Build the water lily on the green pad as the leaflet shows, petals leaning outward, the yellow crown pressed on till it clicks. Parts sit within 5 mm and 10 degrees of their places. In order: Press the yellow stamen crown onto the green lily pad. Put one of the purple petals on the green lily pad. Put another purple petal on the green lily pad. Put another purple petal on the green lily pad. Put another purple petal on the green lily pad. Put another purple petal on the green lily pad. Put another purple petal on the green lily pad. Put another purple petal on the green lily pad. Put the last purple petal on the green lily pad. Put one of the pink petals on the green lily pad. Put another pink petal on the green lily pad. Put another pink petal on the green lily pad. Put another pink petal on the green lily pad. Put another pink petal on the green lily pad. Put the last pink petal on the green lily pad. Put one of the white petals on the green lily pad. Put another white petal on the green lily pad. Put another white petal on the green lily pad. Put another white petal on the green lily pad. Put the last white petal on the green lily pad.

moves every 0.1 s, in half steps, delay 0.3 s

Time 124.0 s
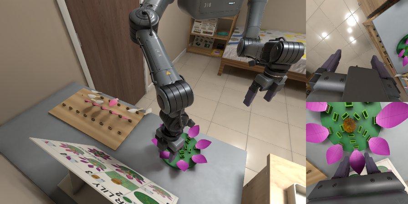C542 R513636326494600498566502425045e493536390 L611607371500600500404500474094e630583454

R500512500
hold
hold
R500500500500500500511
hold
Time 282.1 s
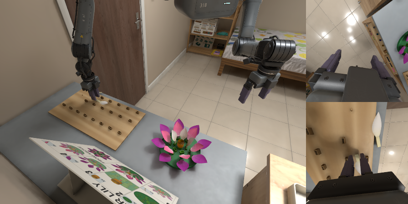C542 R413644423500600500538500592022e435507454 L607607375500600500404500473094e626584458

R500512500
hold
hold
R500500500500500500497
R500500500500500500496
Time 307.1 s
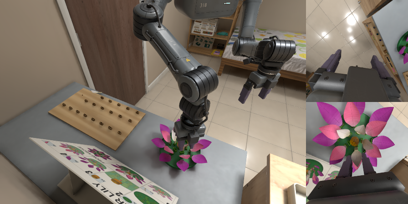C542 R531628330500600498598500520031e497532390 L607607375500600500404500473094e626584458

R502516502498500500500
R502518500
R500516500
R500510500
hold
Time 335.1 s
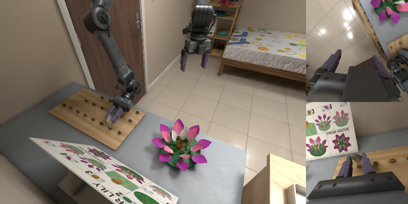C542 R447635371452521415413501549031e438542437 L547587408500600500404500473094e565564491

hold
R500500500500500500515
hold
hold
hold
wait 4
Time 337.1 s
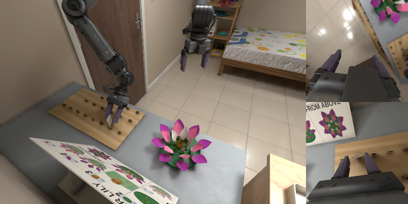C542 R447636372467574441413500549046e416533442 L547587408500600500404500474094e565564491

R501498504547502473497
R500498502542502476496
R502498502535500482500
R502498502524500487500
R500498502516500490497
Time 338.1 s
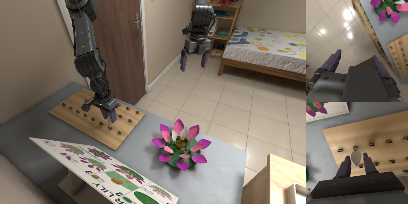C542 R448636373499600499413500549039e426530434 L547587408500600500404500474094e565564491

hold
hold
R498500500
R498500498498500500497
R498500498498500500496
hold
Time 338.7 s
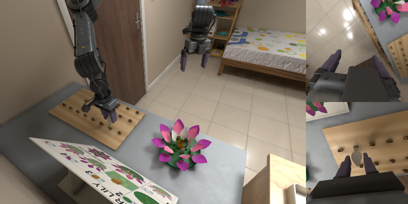C542 R448635373500600500413500549039e428530433 L547587408500600500404500473094e565564491

hold
R500500500500500500497
hold
R500500500500500500497
hold
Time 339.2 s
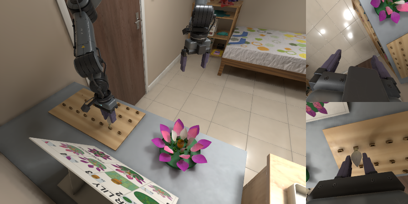C542 R447635373500600500413500549035e427530434 L547587408500600500404500473094e565564491

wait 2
R500480500500498500500
R504458499500494500500
R516452490500476500500
R534458480500454500500
R554462474502434500500
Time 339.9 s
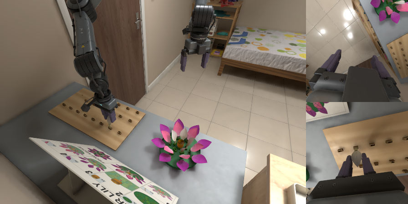C542 R448634373500600500413500549031e426529434 L547587408500600500404500473094e565564491

R561464470502422500500
R562464468500418500500
R561466468500418500500
R553470472500428500500
R546474475500440500500
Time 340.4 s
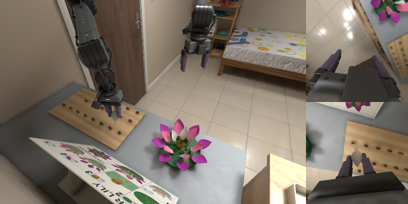C542 R458622368500600500400500503031e431523429 L547587408500600500404500473094e565564491

R533482482500456500500
R522488489500470500500
R509496494500484500500
hold
R500500500
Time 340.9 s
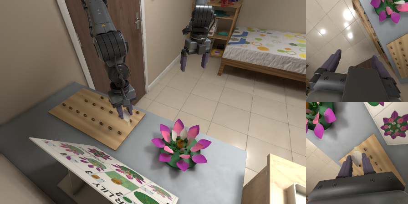C542 R472615361500600500417500444031e445517423 L547587408500600500404500473094e565564491

hold
B501500501
B502498510
B505494527
B508490544
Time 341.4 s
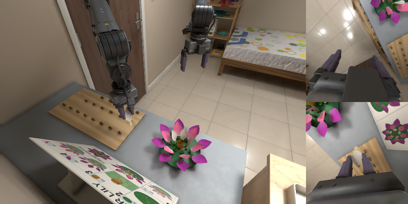C542 R473614360500600500421500438031e447516422 L547587408500600500404500473094e565564491

B511487555
B512486560
R500500500 B511487557
B508490547
B505493532
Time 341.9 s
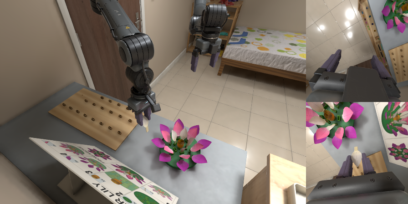C542 R494614350500600500431500428031e458516411 L560587409500600500408500460094e567564493

B502497515
B502497512
B503493525
B505488543
B507485555
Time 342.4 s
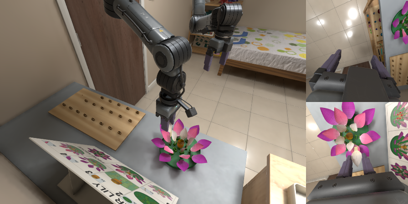C542 R515614345500600500441500419031e473516398 L573587412500600500414500448094e568564497

B508484559
B507485556
B505488546
B503492530
hold
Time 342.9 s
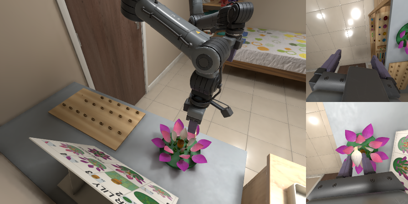C542 R542614342500600500456500410032e489516388 L587587418500600500425500434094e567564500

hold
hold
hold
hold
hold
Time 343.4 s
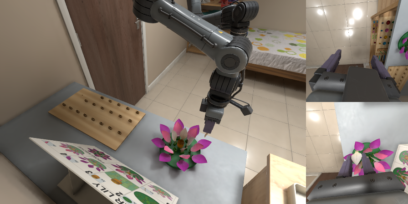C542 R553614343500600500463500407031e500516384 L592587422500600500430500428094e566564503

R498498500500498500500
R489488498500492500500
R474476493500480500500
R448478487500462502500
R427486483498446502500
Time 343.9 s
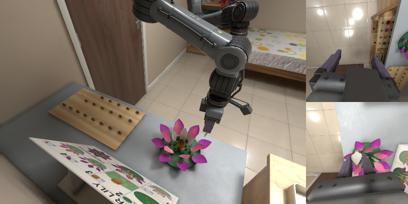C542 R553614343500600500464500407031e499516384 L592587422500600500430500429094e566564503

R414496482500434502500
R406506482500428502500
R412528483500432502500
R425548486500442502500
R453558492500462502500
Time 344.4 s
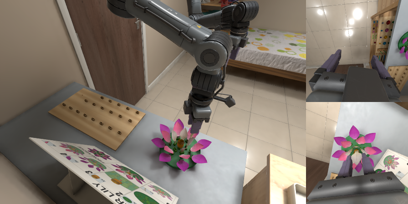C542 R535610339499600499511499401031e483511378 L592587422500600500430500429094e566564503

R474558495500480500500
R491548496500492500500
R496534499
R500522500
R500512500500500500500
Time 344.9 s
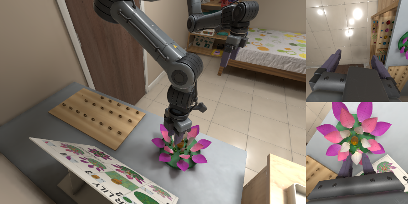C542 R520623336498600499547500412031e474514377 L592587422500600500430500428094e566564503

R502506500
hold
hold
hold
R500500498501500496500
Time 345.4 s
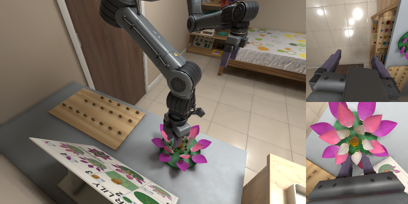C542 R520628336498600499548500412031e476517378 L592587422500600500430500429094e566564503

R500500500504500491500
R500502500508498488500
R500502500508498488500
R500500500506500489500
R500500500506500489500
R502500500508500488500
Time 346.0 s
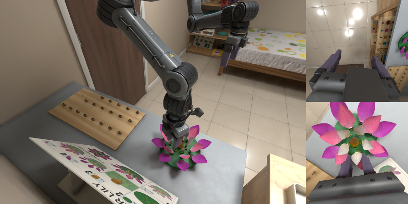C542 R520628336504600502548500412031e474518378 L592587422500600500430500429094e566564503

R502500500508500488500
R500500500506500489500
R498500500506500490500
R500500502505500493500
R504500501503500493500
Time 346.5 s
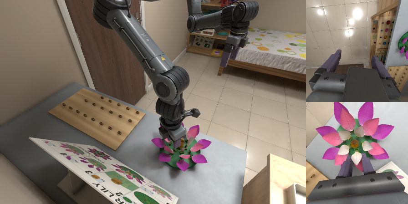C542 R521628336515599509549500413031e471518378 L592587422500600500430500429094e566564503

hold
hold
hold
R500506500502500500500
R500514502
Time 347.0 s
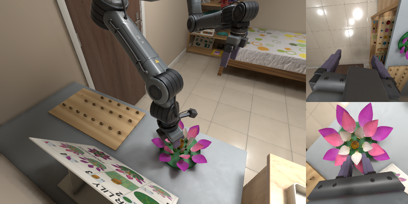C542 R521628336521597512549500413031e469519378 L592587422500600500430500429094e566564503

R500518502500502500500
R498518500
R498518498
R501522504
R504518507
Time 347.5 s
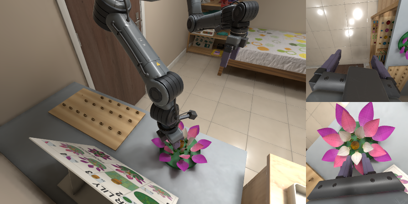C542 R521630336521597513548501412031e471521379 L592587422500600500430500428094e566564503

hold
hold
hold
R500498502
R500488502
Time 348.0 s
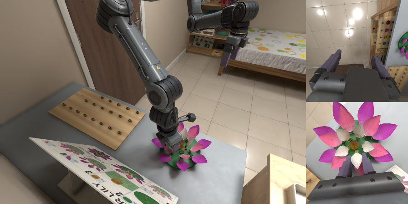C542 R521633335522597512548501412031e473522380 L592587422500600500430500429094e566564503

R500482500
R500480498
R500484500
R500490500
R500494500
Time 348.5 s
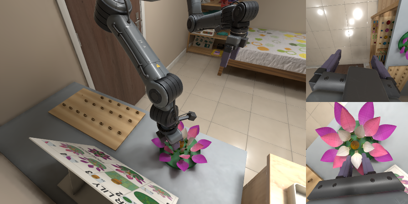C542 R521631336521597512548501412031e471521379 L592587422500600500430500428094e566564503

hold
R500498500
hold
hold
hold
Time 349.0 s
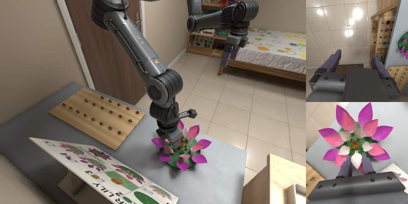C542 R521628336521597512548501412031e469519378 L592587422500600500430500429094e566564503

R500504500498500502500
R500508502497500505500
R502508502497500507500
R502508502495500507500
R502508500495500505500
R498508500495500505500
R500510500497500505500
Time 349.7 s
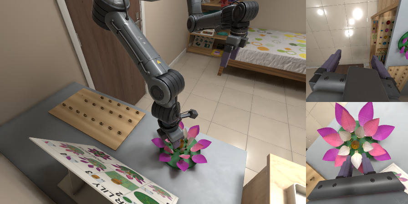C542 R521629336518598511548501412031e471520379 L592587422500600500430500429094e566564503

R500514500497500503500
R500516502
R498516500
R500518500
R500516500
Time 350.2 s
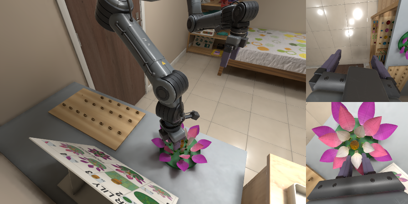C542 R521632336514599507548499412031e473521379 L592587422500600500430500428094e566564503

R500510500
hold
hold
hold
R500500500500500500504
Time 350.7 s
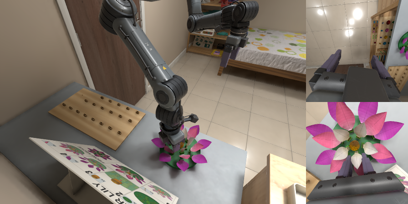C542 R521636336514599506548499412031e475523380 L592587422500600500430500428094e566564503

hold
hold
hold
hold
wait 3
R498476498
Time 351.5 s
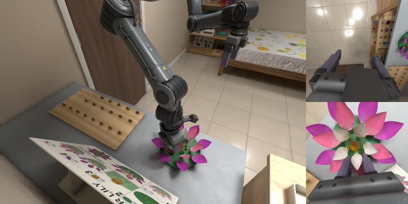C542 R521636336514599507548499412035e475523380 L592587422500600500430500429094e566564503

R492452500500500502535
R475436510499500504500
R458434532497500507500
R437442557496500509500
R426450574496500511500
R428460573497500513500
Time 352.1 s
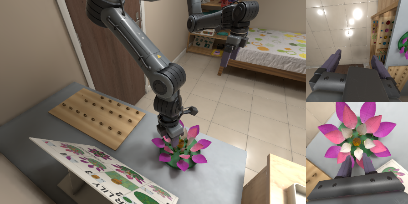C542 R517625338512599506548499412040e467517378 L592587422500600500430500428094e566564503

R440466562496500511500
R455474547498500509500
R468484532499500506500
R485492516
R495498505
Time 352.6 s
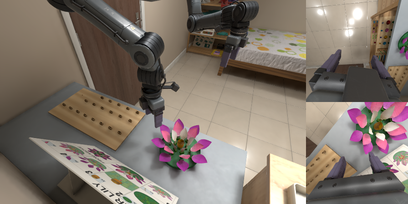C542 R499613355502600501548500412070e441507379 L592587422500600500430500429094e566564503

hold
hold
hold
hold
hold
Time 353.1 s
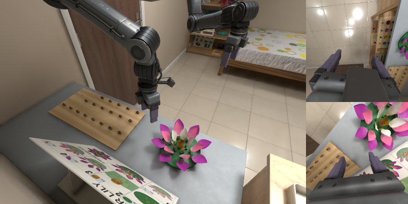C542 R496611358500600500548500412070e437505381 L592587422500600500430500428094e566564503

hold
hold
hold
hold
hold
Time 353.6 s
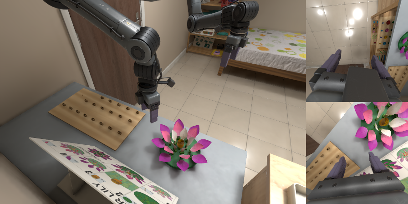C542 R496611358500600501548501412070e437505381 L592587422500600500430500429094e566564503

done
